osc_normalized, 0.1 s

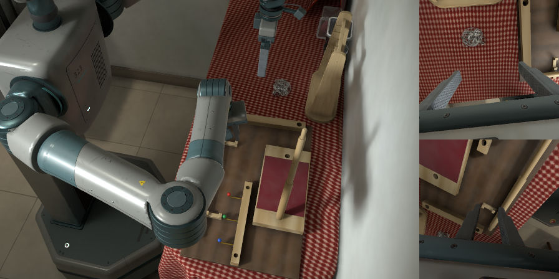R 501 20 120, 11 25 -96, -94 -28 -18, 39. L 558 318 174, 0 0 -100, 2 -100 0, 128. Base. Camera 616 -713 1113, -13 58 -80, 97 22 0

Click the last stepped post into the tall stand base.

[-0.034, 0.007, -0.033, 0.084, 0.049, -0.054, 0.42, 0.000, 0.000, 0.000, 0.000, 0.000, 0.000, -1.00, 0.000, 0.000, 0.000]
